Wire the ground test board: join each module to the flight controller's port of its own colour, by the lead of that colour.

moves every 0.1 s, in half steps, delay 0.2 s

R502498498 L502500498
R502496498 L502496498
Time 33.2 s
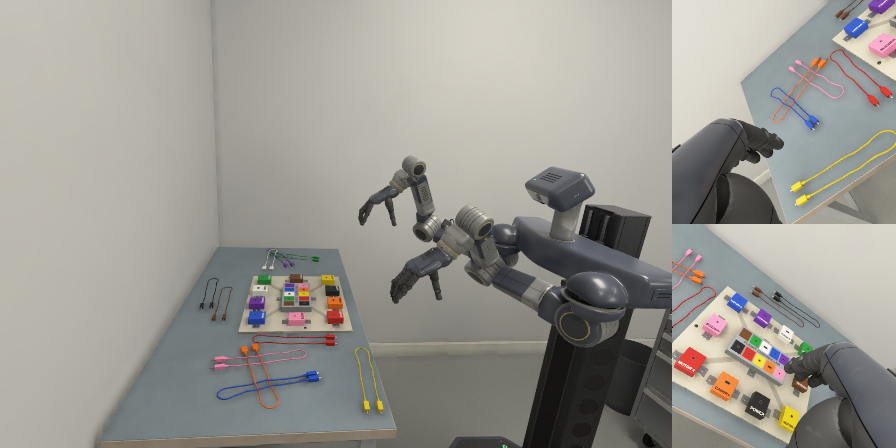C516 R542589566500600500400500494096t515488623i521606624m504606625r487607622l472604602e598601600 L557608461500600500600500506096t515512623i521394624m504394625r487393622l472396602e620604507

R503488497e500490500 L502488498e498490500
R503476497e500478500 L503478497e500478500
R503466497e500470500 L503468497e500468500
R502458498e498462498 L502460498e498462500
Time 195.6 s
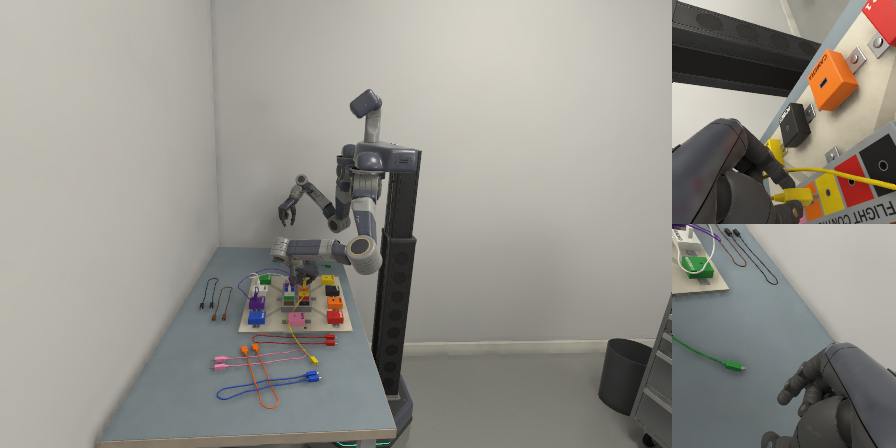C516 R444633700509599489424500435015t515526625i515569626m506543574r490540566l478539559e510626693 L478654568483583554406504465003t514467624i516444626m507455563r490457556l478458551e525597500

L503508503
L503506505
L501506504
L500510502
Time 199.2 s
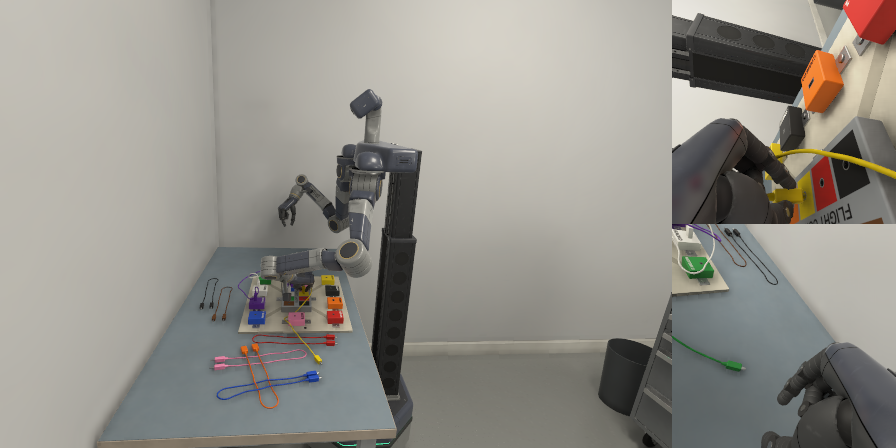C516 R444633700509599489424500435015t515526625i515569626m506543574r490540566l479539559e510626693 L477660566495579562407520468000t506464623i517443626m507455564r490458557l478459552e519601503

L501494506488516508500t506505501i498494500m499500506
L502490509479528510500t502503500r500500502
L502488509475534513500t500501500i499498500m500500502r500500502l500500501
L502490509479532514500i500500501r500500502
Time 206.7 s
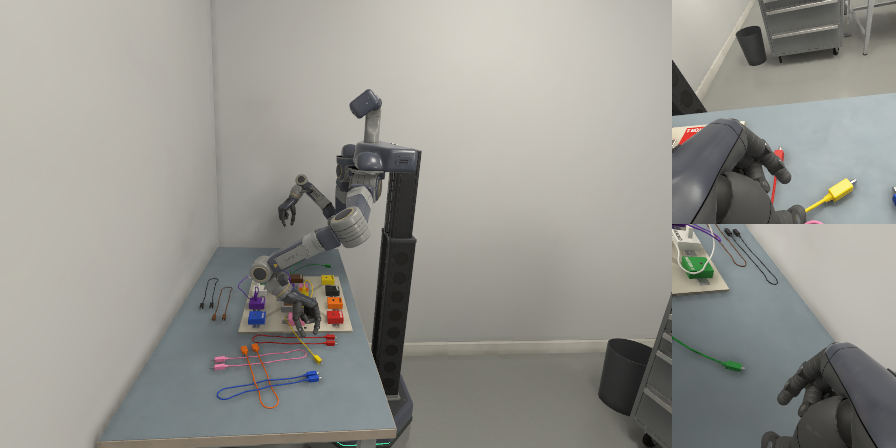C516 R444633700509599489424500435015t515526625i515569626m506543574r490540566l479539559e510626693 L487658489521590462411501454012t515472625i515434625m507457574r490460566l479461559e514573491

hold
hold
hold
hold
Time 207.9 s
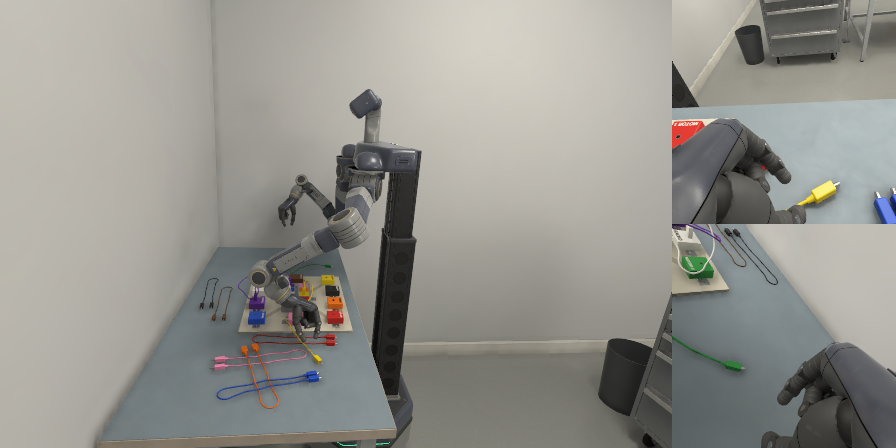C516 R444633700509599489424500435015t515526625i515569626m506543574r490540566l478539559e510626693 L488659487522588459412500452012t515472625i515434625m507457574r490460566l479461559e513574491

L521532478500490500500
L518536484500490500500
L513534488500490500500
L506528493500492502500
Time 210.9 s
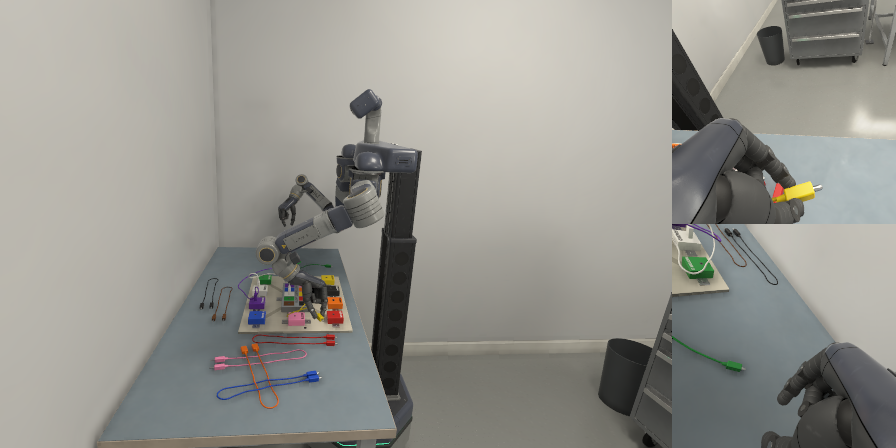C516 R444633700509599489424500435015t515526625i515569626m506543574r490540566l478539559e510626694 L494636489523590464417499444001t516466625i517443626m507457565r490459558l479460553e522555488

L509418590513508505500m500499499r500499499l500499499e515464507
L507426596513508507500i502516494r500499499e520492500
L508436602513508507500e506504499
L507444606515510507500e490512498
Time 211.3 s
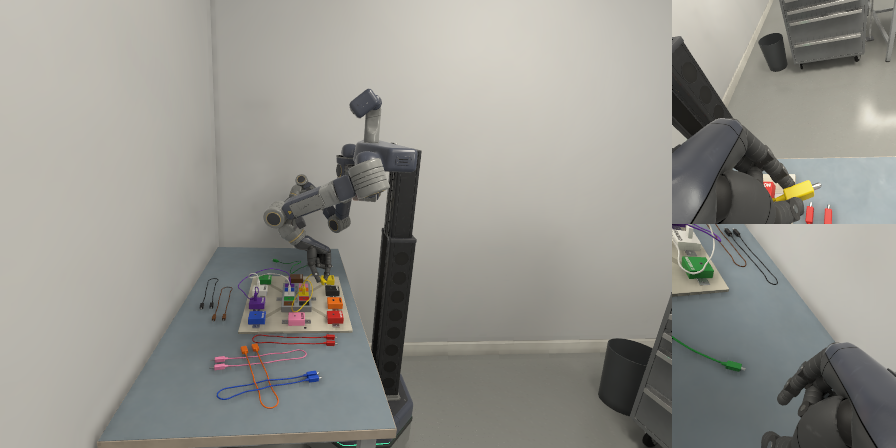C516 R444633700509599489424500435015t515526625i515569626m506543574r490540566l478539559e510626693 L495616507518594470414500450001t516465625i516443626m507455563r490458556l478458551e525538490

L506454612515510507500
L507464616517510506500
L507472618517510506500
L507480618517512506500e421528507
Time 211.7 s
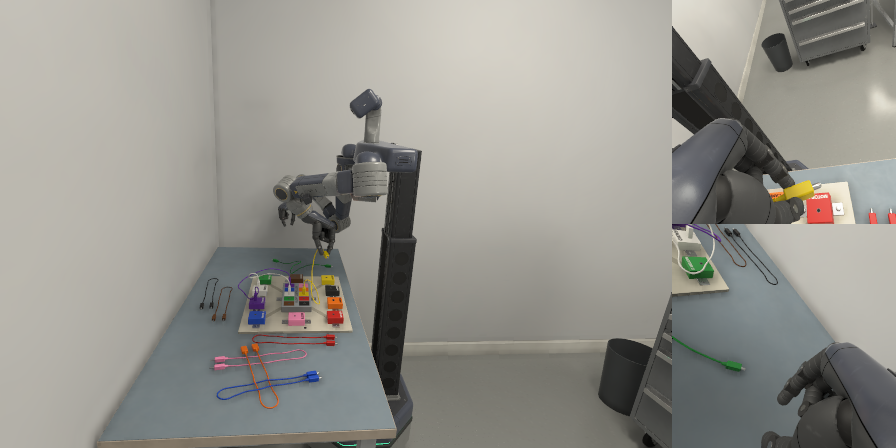C516 R444633700509599489424500435015t515526625i515569626m506543574r490540566l479539559e510626694 L496605528511597477410499456002t516465625i516443626m507455563r490457556l478458551e523539490

L508490621519512506500e408530517
L508498623519510506500e397522530
L508504621519510506500e392518544
L508512621520510504500e389518559
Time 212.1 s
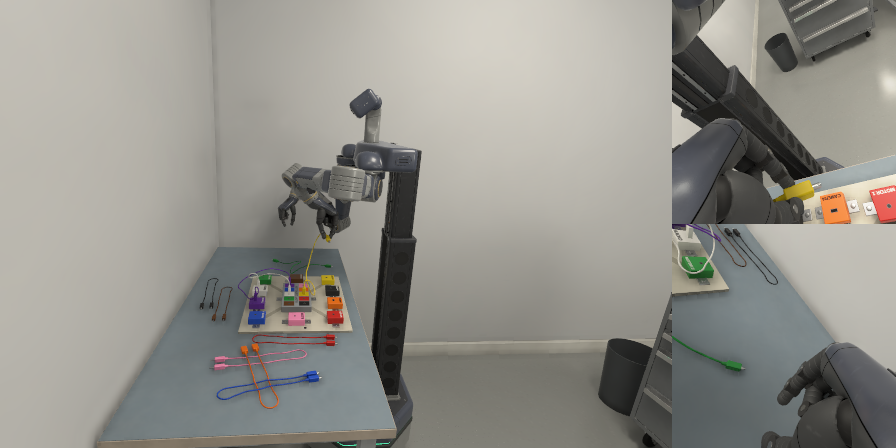C516 R444633700509599489424500435015t515526625i515569626m506543574r490540566l479539559e510626693 L497599557504599489406500465002t516465625i516443626m507455563r490457556l478458551e506543492

L506522620520510504500e390524570
L507530618520510504500e398528580
L507540616520510504500e407538586
L506550612520510504500e420540593
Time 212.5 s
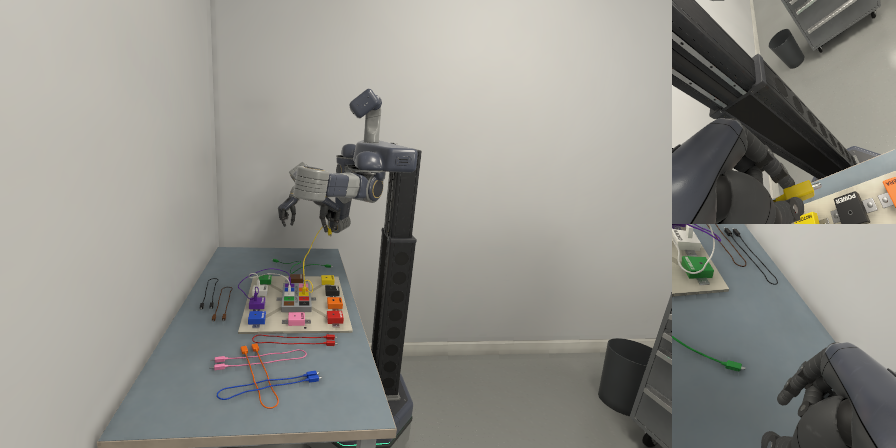C516 R444633700509599489424500435015t515526625i515569626m506543574r490540566l479539559e510626693 L498602584500600501404500473002t516465625i516443626m507455563r490457556l478458551e482547505

L505560606518510504500e433546592
L505570599516510503500e447554591
L506580592516508503500e461556584
L507590581514506503500e475564576
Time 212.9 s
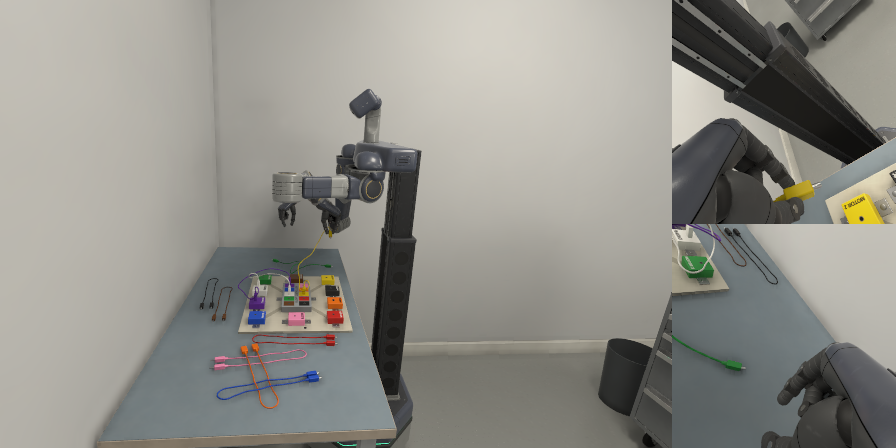C516 R444633700509599489424500435015t515526625i515569626m506543574r490540566l479539559e510626693 L499613608498599514402500481002t516465625i516443626m507455563r490457556l478458551e464555525

L505600569512506503500e486570562
L504608554512506503500e498574553
L503612540510504502500e505568540
L504610528506502501500e511564533
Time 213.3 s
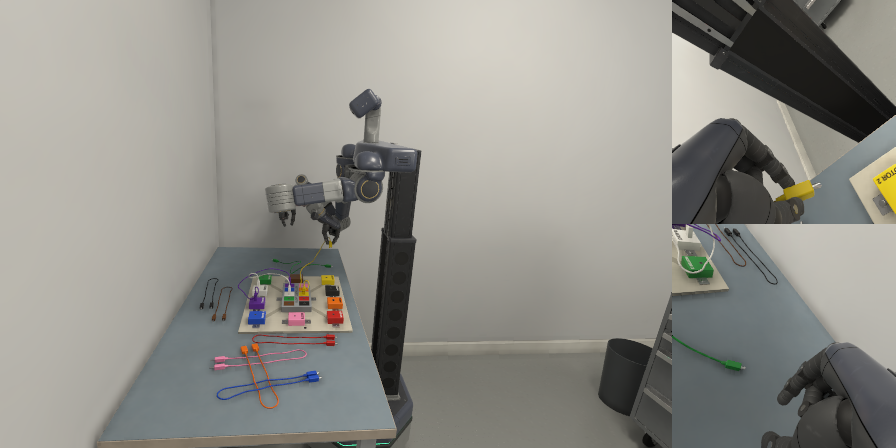C516 R444633700509599489424500435015t515526625i515569626m506543574r490540566l479539559e510626693 L500632627497597522401500487002t516465625i516443626m507455563r490457556l478458551e457568542

L503592515e514554521
L503568505t503485495e512540511
L502536500e507522504
Lt502487496i502514495e502506500
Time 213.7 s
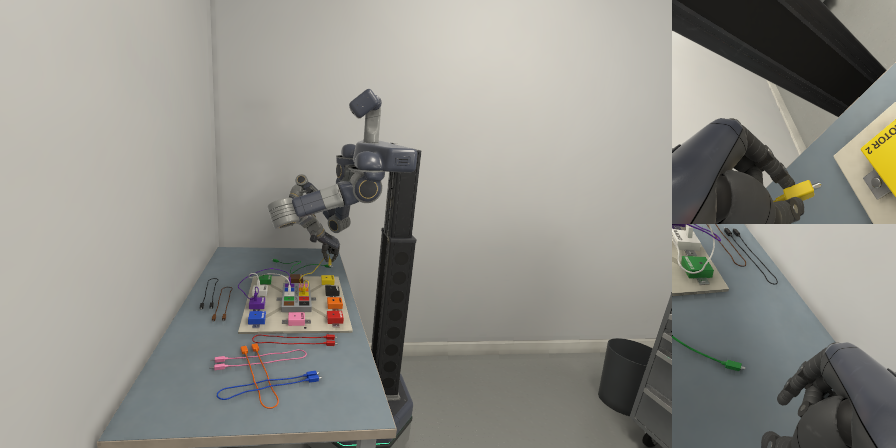C516 R444633700509599489424500435015t515526625i515569626m506543574r490540566l479539559e510626693 L500656634497596526401500489002t516465625i516443626m507455563r490457556l478458551e459582550

L500500498502500500500t501489496i502512496
Lt500493498i501508498
L502498498m500500501r500500501
Li501509497l501501501
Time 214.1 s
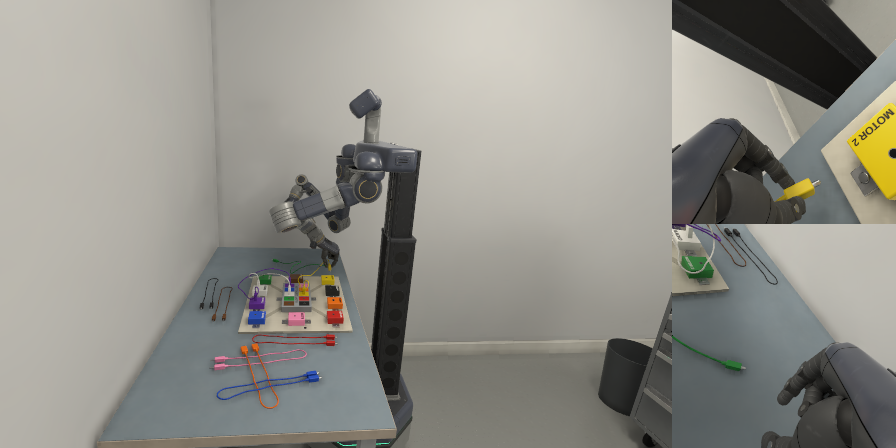C516 R444633700509599489424500435015t515526625i515569626m506543574r490540566l479539559e510626694 L500661634497596527401500489002t518465625i516443626m507455563r490457556l478458551e460585550

Lm500501502
hold
L503498497
hold
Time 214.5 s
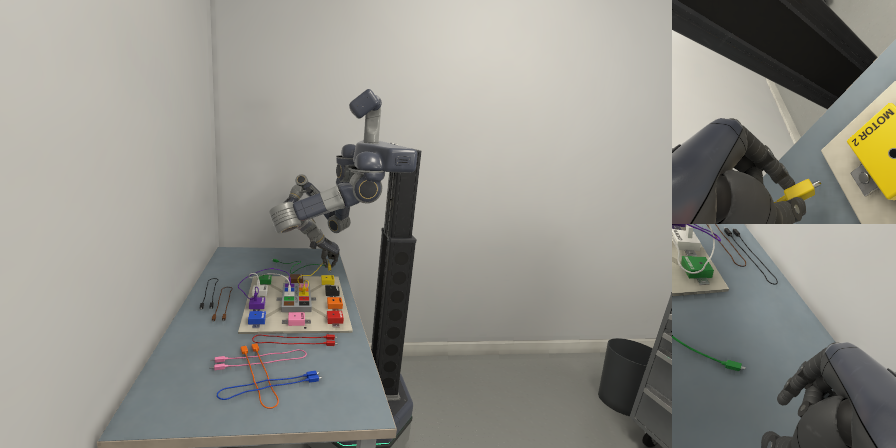C516 R444633700509599489424500435015t515526625i515569626m506543574r490540566l479539559e510626694 L500660634497596527401500489002t517466625i516443626m507455564r490458557l479459552e460585550

hold
hold
L500512498
L501524496
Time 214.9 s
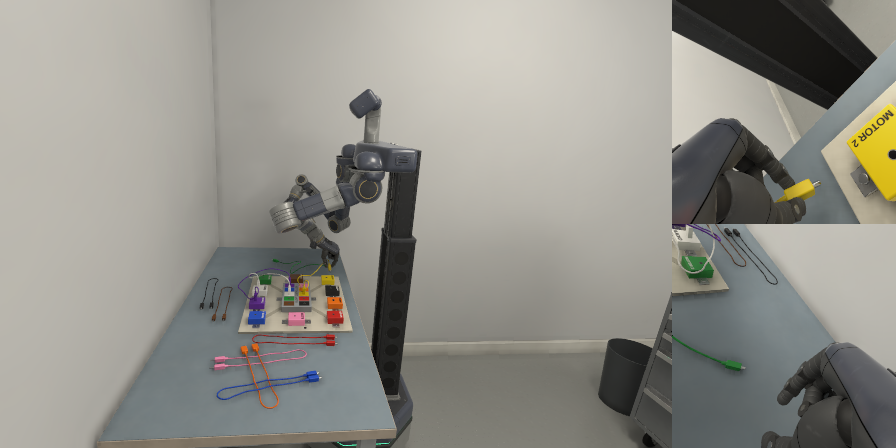C516 R444633700509599489424500435015t515526625i515569626m506543574r490540566l479539559e510626694 L500660634497596527401500489002t517466625i516443626m507456565r490458557l479459552e460585550

L501526496
L501522494
L500510490502500500500
L502498484506500501500
